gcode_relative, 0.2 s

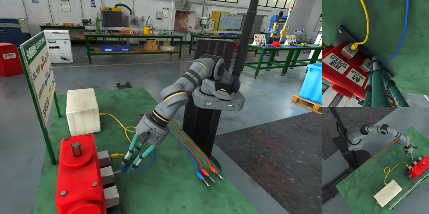R 674 -398 66, 24 -49 -84, -39 74 -54, 18. Base. Camera 1120 -276 539, -89 -3 -45, -6 100 6

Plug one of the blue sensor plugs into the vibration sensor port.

G91 G1 X0.8 Y-2.3 Z-0.5 A0.0 B0.0 C0.0 S0.2
